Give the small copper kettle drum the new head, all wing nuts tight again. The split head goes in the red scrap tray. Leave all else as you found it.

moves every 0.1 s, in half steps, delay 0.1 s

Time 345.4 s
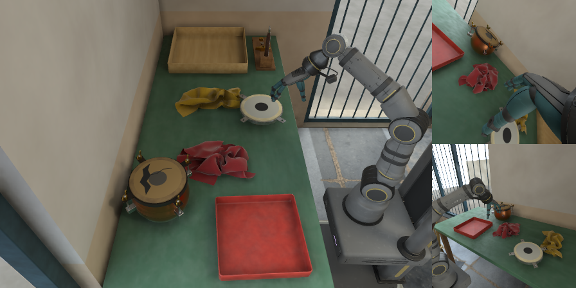C546 R562668463500600500400500503081t513490603i518589604m503590605e640659421

hold
R500498502
R500492502e500492500
R498482501e500482500
R498472500e500470500
R498464500e500462500
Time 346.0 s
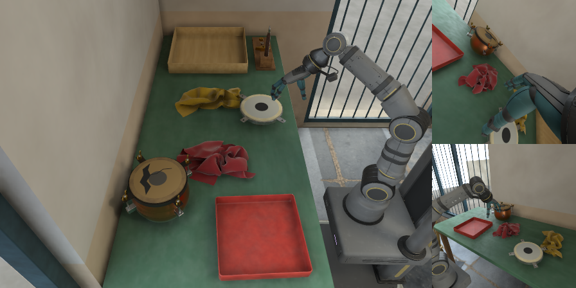C546 R562665463500600500400500503081t513490603i518589604m503590605e640657421

R500454500e500456500
R500446502e498452501
R498440501e495450503
R498442501e495450503
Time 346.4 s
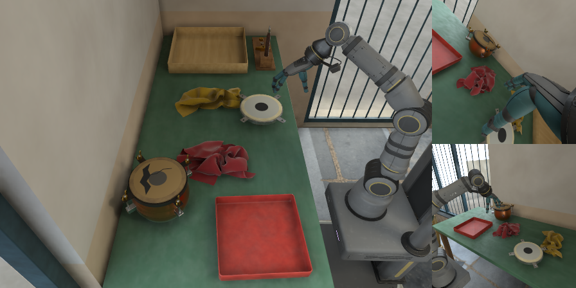C546 R562656463500600500400500503081t513490603i518589604m503590605e639649421

R498446500e498450501
R500450500e500450500
R500450500e500450498
R500450500e500450500
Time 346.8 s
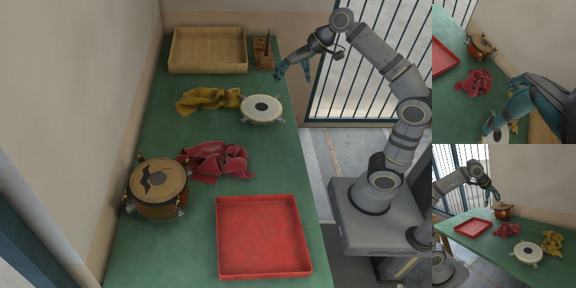C546 R562647463500600500400500503081t513490603i518589604m503590605e639640422

R498452501e500450500
R498450501e500450500
R498450501e500448500
R500448500e500448500
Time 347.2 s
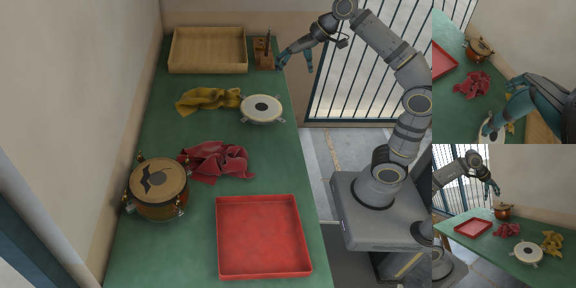C546 R562639463500600500400500503081t513490603i518589604m503590605e639633422

R498450500e500450500
R500452502e500450500
R498450501e500450500
R500450502e500448500
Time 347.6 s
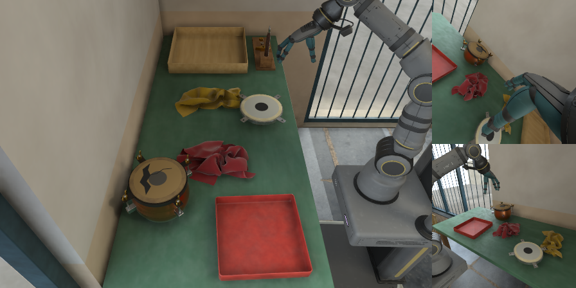C546 R562630463500600500400500503081t513490603i518589604m503590605e639624422

R498446500e500448500
R498450500e500448500
R498448500e500450500
R500452502e500450500
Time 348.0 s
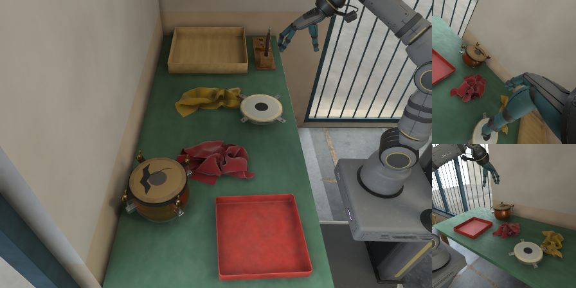C546 R562620463500600500400500503081t513490603i518589604m503590605e639613421

R500450502e500450500
R498450501e500450500
R498450500e500450500
R498452500e500450500
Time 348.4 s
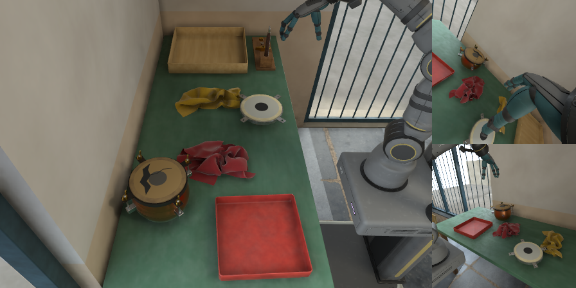C546 R562611463500600500400500503081t513490603i518589604m503590605e639604422

R500452502e500450500
R500450502e500450500
R498450501e500450500
R498450500e500450500
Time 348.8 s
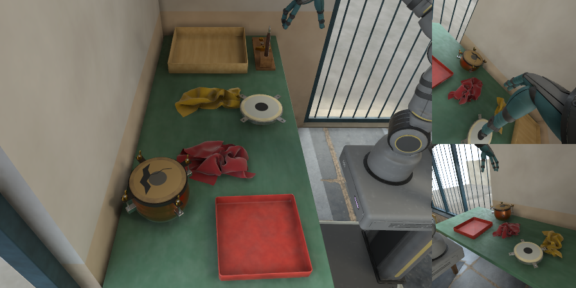C546 R562602463500600500400500503081t513490603i518589604m503590605e639595421

R498450500e500450500
R500454502e502450499
R500462502e507450497
R498472501e507460497
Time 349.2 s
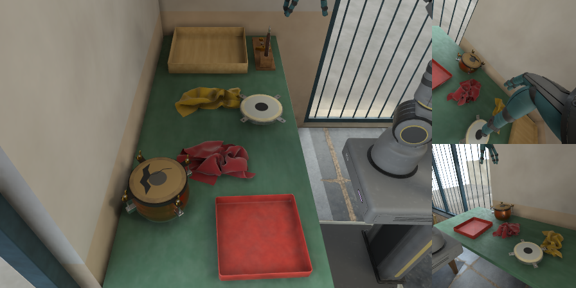C546 R562594463500600500400500504081t513490603i518589604m503590605e639586421

R498482500e504476499
hold
hold
hold
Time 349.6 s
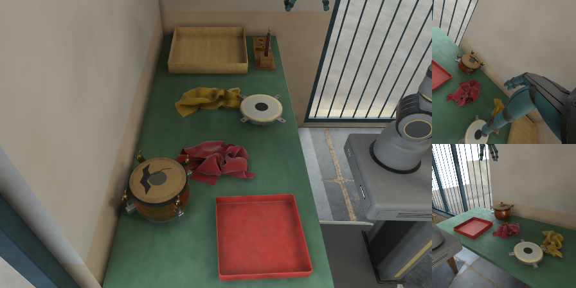C546 R562592463500600500400500503081t513490603i518589604m503590605e640583421

hold
B502501500
B509503500
B522508501
B536513502
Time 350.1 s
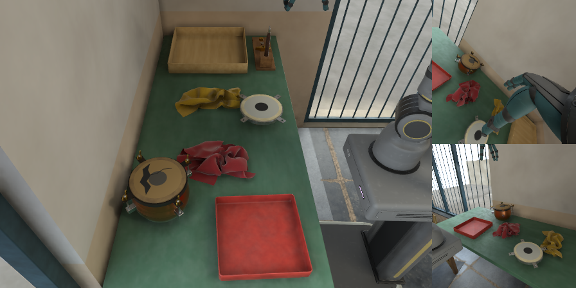C546 R559591462500600500400500503081t513490603i518589604m503590605e636583420

B548518503
B556521503
B560522503
B559522502
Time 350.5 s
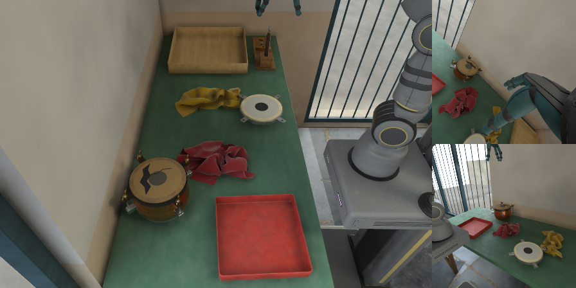C546 R536592454500600500400500503081t513490603i518589604m503590605e614583413

B554520502
B546517502
B535512502
B521507501
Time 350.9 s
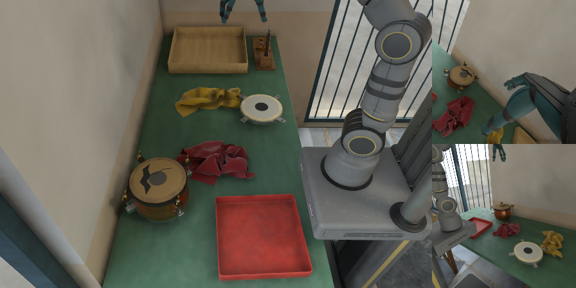C546 R516592446500600500400500502081t513490603i518589604m503590605e595583406

hold
hold
hold
hold
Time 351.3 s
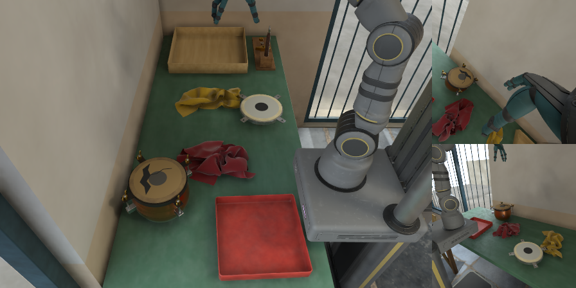C546 R515592446500600500400500502081t513490603i518589604m503590605e593583405

hold
R489522487500496500500t500505501i500495501m500495500
R480546471500492500500t500510501i500490501m500489500
R465580449500486500500t500511501i500488501m500488500
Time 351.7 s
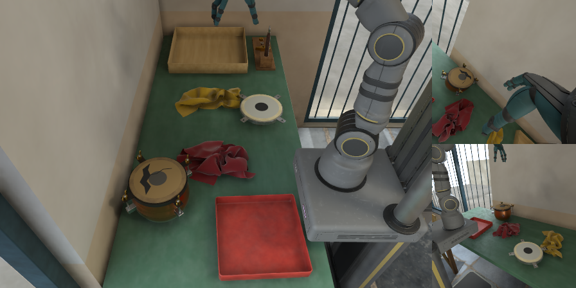C546 R514594445500600500400500501081t513492604i518586605m503587605e593583405

R454602434500482500500t500513500i500488500m500488500
R446620424500478500500t500512500i500489500m500488500
R443626419500478500500t500511500i500489500m500488500
R444628417500478500500t500513500i500489500m500488500
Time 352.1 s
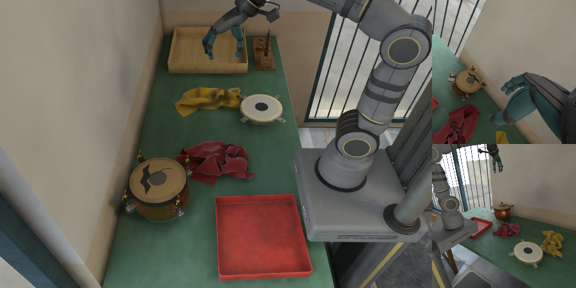C546 R506612433500600500401500490052t513507605i518571606m503572605e598583403

R444628417500478500500t500512500i500489500m500488500
R444628417500476500500t500510500i500488500m500488500
R443628419500476500500t500510500i500494500m500492500
R443628419498478500500t500503500i500494500m500495500
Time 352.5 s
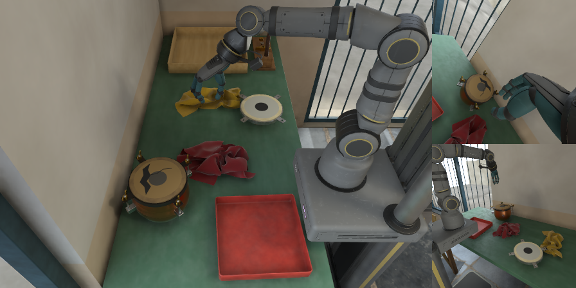C546 R495637417500600501403501474023t513521605i518557606m503556605e594583403

R443628419498478500500t500504500i500496500m500496500
R444628417500478502500t500505498i500495498m500497499
R444628417500478502500t502523491i499484494m500492496
R443628419500478502500t500503499i500497499m500499499
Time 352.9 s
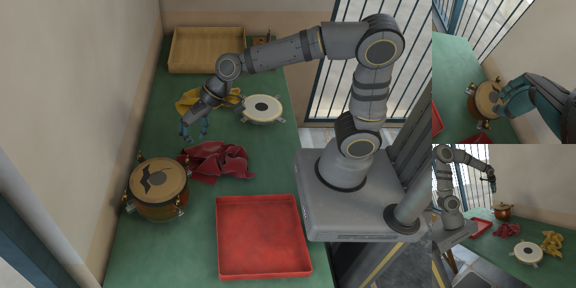C546 R485660402501600500408501461009t513529603i517549604m503551604e580585404

R445626419500478502500t502516494i500490496m500494498
R448616426500478502500t499490504i501508503m500504502
R454604434500482502500m500503502
R463580448498486501500
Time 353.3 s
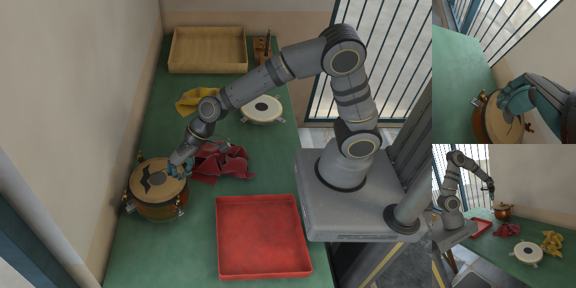C546 R477681388501600501414501450007t513531603i518550605m503551604e562591405

R472558461498490501500
R482530479
R492512492
hold
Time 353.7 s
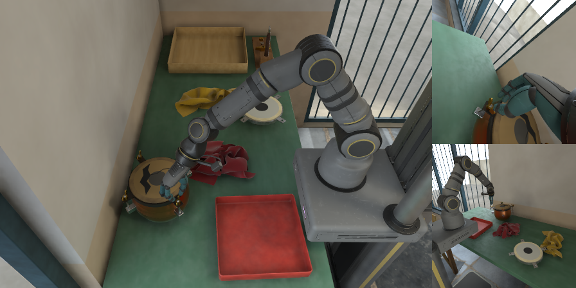C546 R473689383500600500416500446014t512526605i518553605m503553605e556595405

R500500502500500500500
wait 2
R500498500
hold
Re499500485
Re500500467
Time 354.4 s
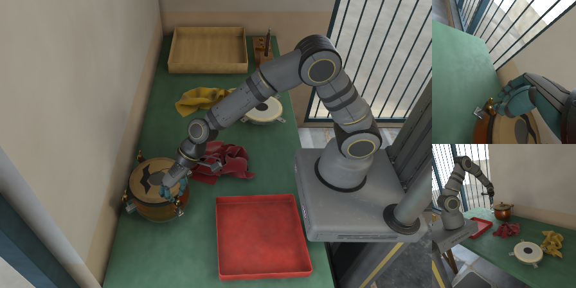C546 R473689383500600500416500446014t512526605i518553605m503553605e556595404

Re501500453
Re500502449
R500500502e500506447
Re499508442
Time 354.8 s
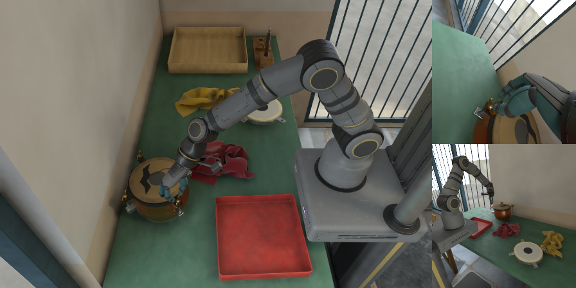C546 R473689383500600500416500446014t512526605i518553605m503553605e556595396

Re500512438
Re501516434
Re500522432
Re499528428
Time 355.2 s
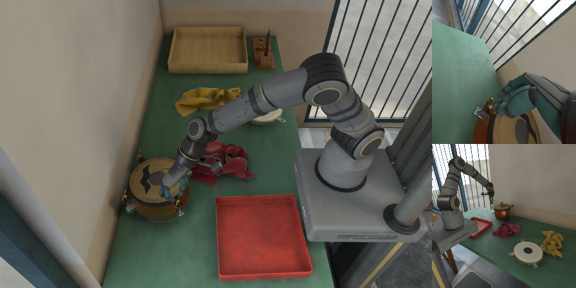C546 R473689383500600500416500446014t512526605i518553605m503553605e556598385

Re500536424
Re498546419
Re497558417
Re498564421
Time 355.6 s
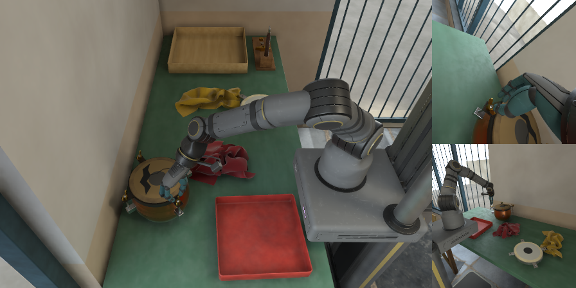C546 R473689383501600500416500446014t512526605i518553605m503553605e556606371

Re498550446
hold
hold
hold
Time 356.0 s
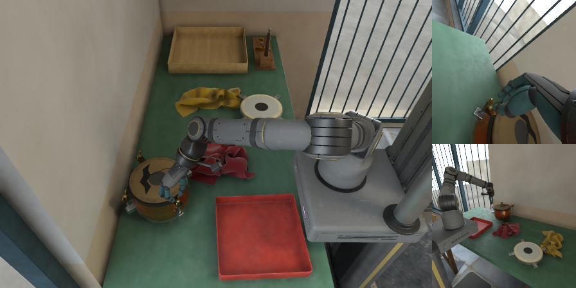C546 R473689383500600500416500446014t512526605i518553605m503553605e555612364

hold
Re500482518
Re501462539
Re501450558
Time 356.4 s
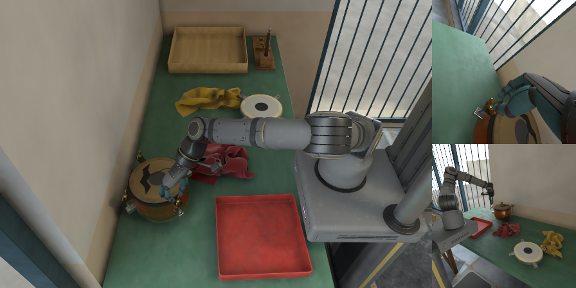C546 R473690383500600500416500446014t512526605i518553605m503553605e555609367

Re502452562
Re502458562
Re502468552
hold
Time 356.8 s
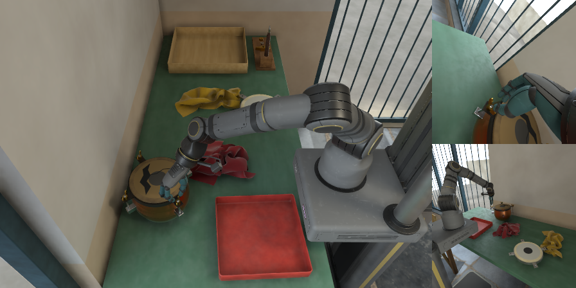C546 R473689383500600500416500446014t512526605i518553605m503553605e556601377

R500498502
hold
hold
R501512506
R500524510
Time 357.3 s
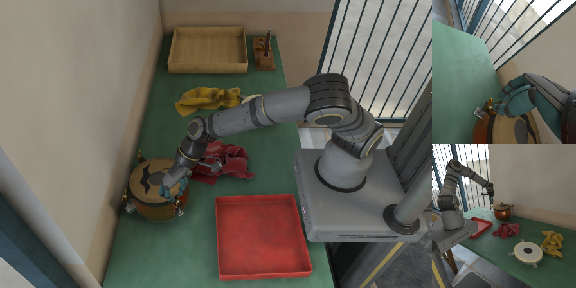C546 R473689383500600500416500446014t512526605i518553605m503553605e556601379

R499534512500498500500
R498534508500494502500
R500524502500468502500
R500510500500442500500
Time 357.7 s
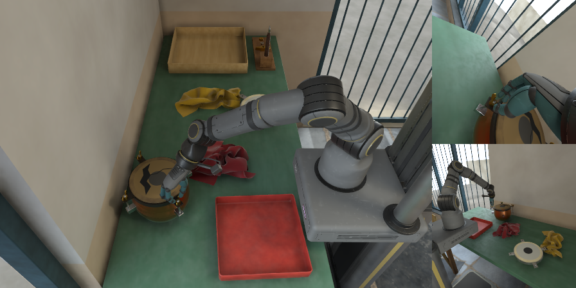C546 R473695385500600500417500444015t513526605i518553605m503553605e552603380

R498502500500420500500
R498500501500412500500
R498500501498410500500t499502500i500499500e449550525
R500500500498410500500t496503499
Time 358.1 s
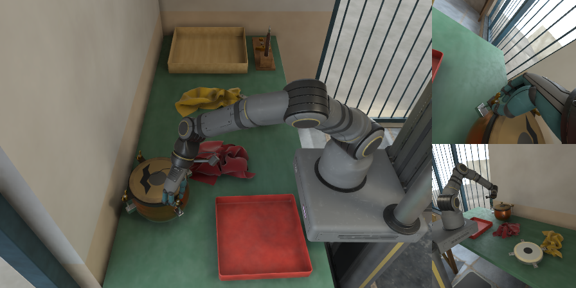C546 R473696384499600500452500412017t517524605i518554606m503553605e544610384

R502500499500410498500t493503499
R502500499500410500500t490503499i501497499
R502500499500410500500t489504499i501496499
R500498500500416500500t490504499
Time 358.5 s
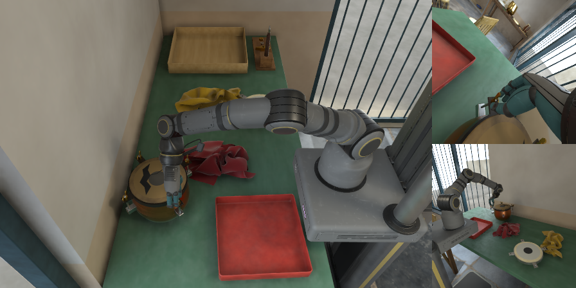C546 R473696384500600500497500400017t518524605i517554606m503553605e538617387

R500490500500442500500t493503499
R498480501500478500500i500499500
R498472501500540500500e520462484
R498474501500594500500t498502499i500501500e546424470
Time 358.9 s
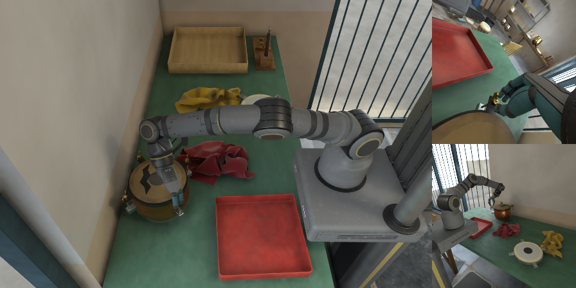C546 R473694384500600500534500406013t509526604i518551605m503553605e534623390

R500482502500632500500t501501499e567404458
R501490504498642500500t504499500e578406459
R503496505500644500500t505498501e582418458
R503498505500644500500
